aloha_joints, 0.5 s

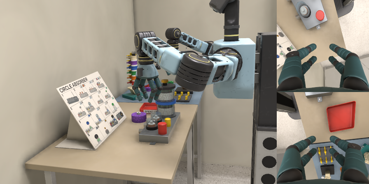R joints 63 75 -40 127 -81 112 -123, 361 -296 220, 1 1 -100, 99 -11 1, 33, tips 19 -25 131, 19 25 131, -19 25 131, -19 -25 131. L joints 101 77 -80 127 -75 104 -151, 361 280 224, 0 -2 -100, -92 40 -1, 31, tips 19 23 131, 19 -23 131, -19 -24 131, -19 24 131. Torso joints 701. Base. Camera 69 1327 506, 29 -93 -23, -96 -29 -5
[1.760, 1.342, -1.398, 2.213, -1.309, 1.815, -2.643, 0.27, 0.019, 0.023, 0.131, 0.019, -0.023, 0.131, -0.019, -0.024, 0.131, -0.019, 0.024, 0.131, 1.092, 1.305, -0.691, 2.214, -1.419, 1.963, -2.142, 0.30, 0.019, -0.025, 0.131, 0.019, 0.025, 0.131, -0.019, 0.025, 0.131, -0.019, -0.025, 0.131, 0.701, 0.000, 0.000, 0.000]

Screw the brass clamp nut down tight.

[1.745, 1.397, -1.395, 2.206, -1.333, 1.823, -2.693, 0.28, 0.019, 0.023, 0.131, 0.019, -0.023, 0.132, -0.019, -0.024, 0.131, -0.019, 0.024, 0.131, 1.093, 1.305, -0.691, 2.215, -1.421, 1.964, -2.142, 0.30, 0.018, -0.026, 0.130, 0.019, 0.026, 0.131, -0.019, 0.024, 0.131, -0.019, -0.024, 0.131, 0.701, 0.000, 0.000, 0.000]
